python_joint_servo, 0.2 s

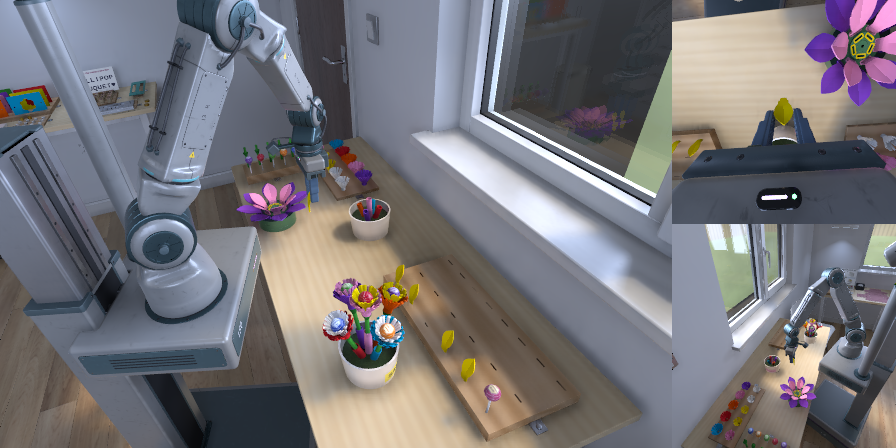R joints -24 26 34 122 -20 41 52, 307 320 134, -5 -3 -100, -32 95 -1, 27. Torso joints 518. Base. Camera 410 -601 704, -4 81 -59, 100 -1 -9
arm.servo_j([-0.411, 0.456, 0.585, 2.125, -0.348, 0.708, 0.900])
arm.gripper.move(0.027)
torso.move(0.518)
base.move(0.000, 0.000, 0.000)

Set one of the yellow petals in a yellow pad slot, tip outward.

arm.servo_j([-0.585, 0.509, 0.578, 2.050, -0.358, 0.730, 1.058])
torso.move(0.519)
